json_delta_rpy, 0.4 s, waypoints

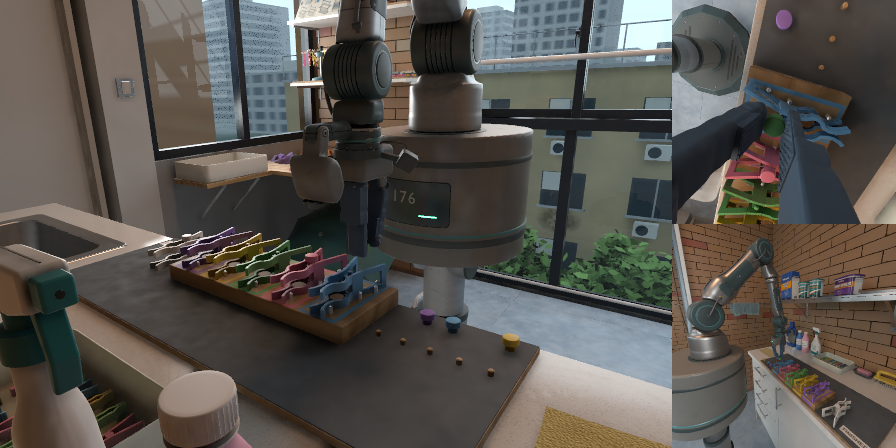R 439 51 120, 2 0 -100, 100 -2 2, 18. Base. Camera 967 414 347, -76 -58 -28, -60 80 -3

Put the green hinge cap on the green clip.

{"arm": {"position": {"x": 9.3, "y": -125.0, "z": 2.3}, "rotation": {"roll": -0.5, "pitch": -0.9, "yaw": 0.0}, "grip": 0.00}, "base": {"forward": 0.0, "left": -0.1, "turn_left": 0.0}}
